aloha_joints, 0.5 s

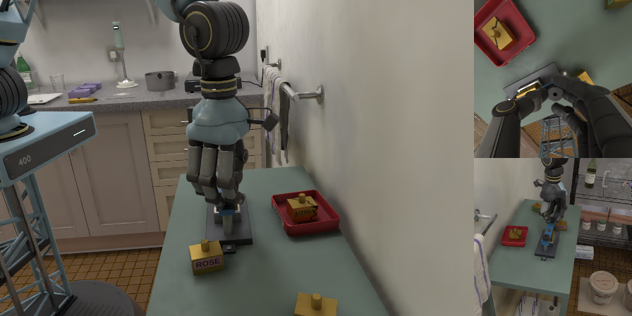R joints -4 29 -20 108 14 45 83, 673 -125 110, 0 0 -100, -27 -96 0, 25, tips 0 -21 175, 30 8 174, 0 27 179, -30 8 174. Torso joints 477. Camera 819 -663 403, -21 90 -38, 98 20 -5
[-0.065, 0.513, -0.341, 1.878, 0.238, 0.792, 1.441, 0.16, 0.000, -0.021, 0.175, 0.030, 0.008, 0.174, 0.000, 0.027, 0.179, -0.030, 0.008, 0.174, 0.477]

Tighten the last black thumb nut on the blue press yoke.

[-0.230, 0.559, -0.564, 1.876, 0.402, 0.821, 2.210, 0.06, 0.000, -0.004, 0.168, 0.030, 0.008, 0.174, 0.000, 0.007, 0.173, -0.030, 0.007, 0.174, 0.477]
